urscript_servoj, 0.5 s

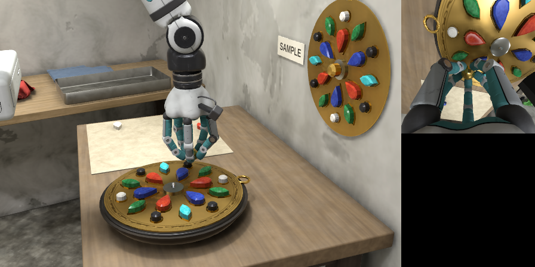R joints 18 31 118 1 30 -158, 499 -136 92, 1 1 -100, -76 65 0, 22, tips 0 -19 146, 18 -6 147, 11 15 146, -11 16 146, -18 -6 146. Torso joints 748. Base. Camera 258 -916 470, 30 88 -38, 94 -33 -3
servoj([0.3076, 0.5497, 2.0594, 0.0203, 0.5245, -2.7620])
rq_move(219)
set_thumb([0.000, -0.019, 0.146])
set_index([0.018, -0.006, 0.147])
set_middle([0.011, 0.015, 0.146])
set_ring([-0.011, 0.016, 0.146])
set_little([-0.018, -0.006, 0.146])
set_torso([0.748])
set_base([0.000, 0.000, 0.0000])

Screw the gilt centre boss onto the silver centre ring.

servoj([0.4714, 0.5236, 2.1565, 0.0052, 0.4560, -2.9220])
rq_move(243)
set_thumb([0.000, -0.009, 0.141])
set_index([0.003, -0.002, 0.139])
set_middle([0.003, 0.004, 0.139])
set_ring([-0.003, 0.005, 0.139])
set_little([-0.005, -0.001, 0.139])
set_base([0.000, 0.000, -0.0001])
